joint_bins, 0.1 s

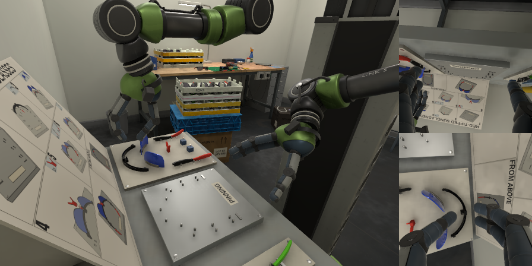R joints 5 -1 90 2 -113 5, 450 -255 95, 28 -4 -96, 95 -16 28, 26, tips 0 -22 146, 12 21 146, -12 21 146. L joints -89 -12 75 -52 -98 15, 277 -22 51, 77 -28 -57, 29 95 -6, 126, tips 0 75 145, 12 -74 147, -12 -74 147. Torso joints 793. Base. Camera 614 184 313, -59 -69 -43, -77 63 4

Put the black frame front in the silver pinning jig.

131 137 110 126 128 124 53 128 128 128 128 128 128 128 128 128 128 128 128 128 128 128 255 128 128 128 128 128 128 128 128 128 128 128 128 128
